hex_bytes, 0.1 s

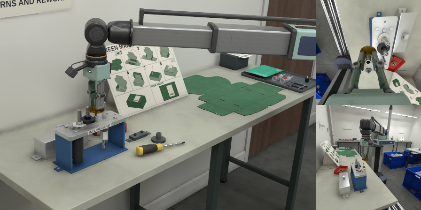R -165 580 1423, 0 100 0, -73 0 68, 20. Camera 1581, 2 38 93, 100 -5 0

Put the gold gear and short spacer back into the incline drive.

7888937EC800800800D62
